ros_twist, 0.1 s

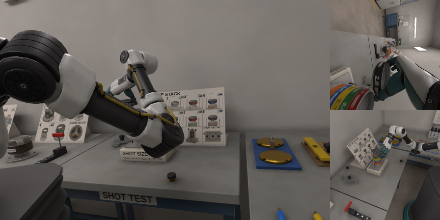R 542 -256 264, 66 8 -74, -4 100 7, 96, tips 15 -9 124, 22 106 124, 4 104 125, -13 96 122, -28 96 106. Base. Camera -370 -375 367, 98 -6 -17, -8 -99 -11

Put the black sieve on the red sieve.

twist: {linear: {x: 0.066, y: -0.202, z: 0.006}, angular: {x: 0.01, y: 0.03, z: 0.29}}
gripper: {position: 0.084}
thumb: {thumb_x: 0.000, thumb_y: 0.000, thumb_z: 0.000}
index: {index_x: 0.000, index_y: 0.000, index_z: 0.000}
middle: {middle_x: 0.000, middle_y: 0.000, middle_z: 0.000}
ring: {ring_x: 0.000, ring_y: 0.000, ring_z: 0.000}
little: {little_x: 0.000, little_y: 0.000, little_z: 0.000}
cmd_vel: {linear: {x: 0.000, y: 0.000}, angular: {z: 0.00}}
